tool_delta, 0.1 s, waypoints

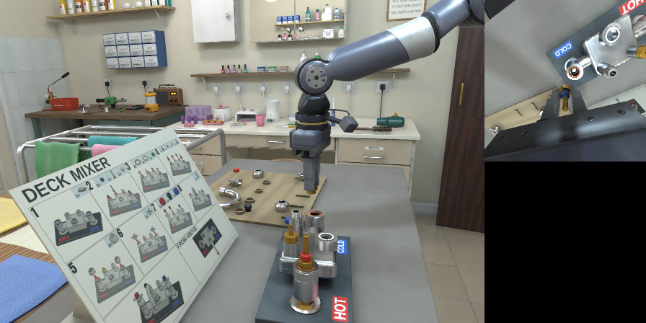R 138 271 736, 0 100 0, -49 1 -87, 23. Base. Camera 416, -1 28 96, 100 4 0

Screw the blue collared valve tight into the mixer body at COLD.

R519529518499500468478 B500500500
